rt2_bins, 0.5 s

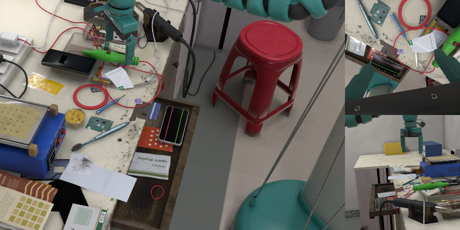R 608 -458 215, 1 0 -100, -1 -100 0, 104. Camera 1173 523 1139, -44 -54 -72, -84 53 11

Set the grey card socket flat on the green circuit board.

0 154 183 76 126 114 95 141
